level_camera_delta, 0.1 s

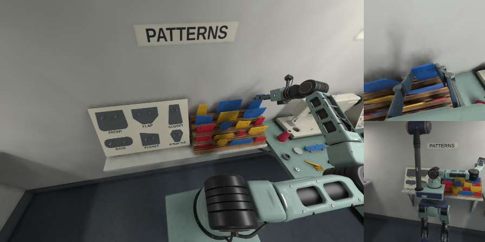R 504 479 628, -12 70 70, 99 0 16, 67. Base. Head -10 48. Camera 770, 0 74 67, 100 0 0

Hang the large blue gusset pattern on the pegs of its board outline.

R496469498500500500488
